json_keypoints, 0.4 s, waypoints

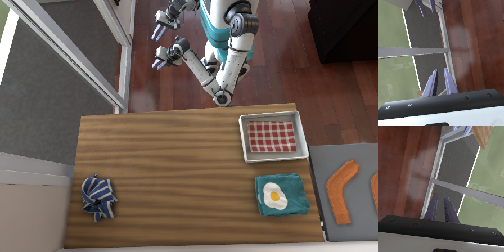R 406 -106 914, 64 -6 -77, 76 -7 64, 20. L 446 93 925, 56 -31 -77, -74 24 -63, 20. Base. Camera 392 795 1899, -2 -31 -95, -96 28 -7
{"right": {"points": [329.2, -99.2, 1006.5, 390.4, -105.1, 901.5, 421.0, -107.8, 927.2]}, "left": {"points": [379.0, 130.5, 1017.9, 430.9, 98.1, 912.7, 460.8, 88.5, 938.1]}, "base": [0.0, 0.0, 0.000]}

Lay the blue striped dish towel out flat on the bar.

{"right": {"points": [329.8, -99.3, 1006.2, 391.0, -105.1, 901.2, 421.6, -107.9, 926.8]}, "left": {"points": [379.7, 130.5, 1017.7, 431.4, 98.1, 912.4, 461.3, 88.5, 937.8]}, "base": [116.1, 0.1, 0.002]}
